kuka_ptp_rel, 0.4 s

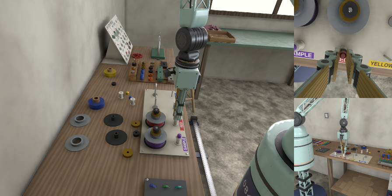R joints 57 45 142 0 -7 -57, 290 -405 70, 0 0 -100, 0 -100 0, 15. Torso joints 228. Base. Camera 435 312 610, 0 -84 -55, -100 -4 6

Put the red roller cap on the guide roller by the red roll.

PTP_REL {A1 -0.01, A2 0.02, A3 -0.02, A4 0.06, A5 0.00, A6 -0.05}
GRIP(29.9)
